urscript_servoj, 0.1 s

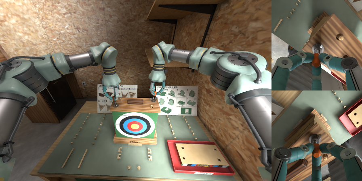R joints 115 13 -109 60 -99 111 -10, 599 -99 402, -1 0 -100, -95 -30 1, 10, tips 0 -14 146, 12 7 146, -10 5 146. L joints 111 28 -96 84 -112 118 -2, 538 147 402, 0 0 -100, 95 -32 0, 10, tips 0 13 146, 13 -7 146, -10 -6 146. Torso joints 496. Base. Camera 119 4 714, 85 3 -53, 4 -100 0
servoj([1.9992, 0.2279, -1.9016, 1.0552, -1.7290, 1.9445, -0.1799]) # right
rq_move(237) # right
set_thumb([0.000, -0.014, 0.146]) # right
set_index([0.012, 0.007, 0.146]) # right
set_middle([-0.010, 0.005, 0.146]) # right
servoj([1.9451, 0.4866, -1.6688, 1.4746, -1.9533, 2.0668, -0.0310]) # left
rq_move(237) # left
set_thumb([0.000, 0.013, 0.146]) # left
set_index([0.013, -0.007, 0.146]) # left
set_middle([-0.010, -0.006, 0.146]) # left
set_torso([0.496])
set_base([0.000, 0.000, 0.0000])

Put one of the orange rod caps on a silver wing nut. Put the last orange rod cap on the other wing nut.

servoj([1.9967, 0.2136, -1.8993, 1.0404, -1.7283, 1.9431, -0.1788]) # right
rq_move(255) # right
set_thumb([0.000, -0.004, 0.141]) # right
set_index([-0.001, 0.000, 0.139]) # right
set_middle([0.004, -0.003, 0.138]) # right
servoj([1.9417, 0.4785, -1.6626, 1.4779, -1.9524, 2.0634, -0.0151]) # left
rq_move(255) # left
set_thumb([0.000, 0.003, 0.141]) # left
set_index([0.000, 0.000, 0.138]) # left
set_middle([0.003, 0.001, 0.139]) # left
set_base([0.000, 0.000, -0.0004])
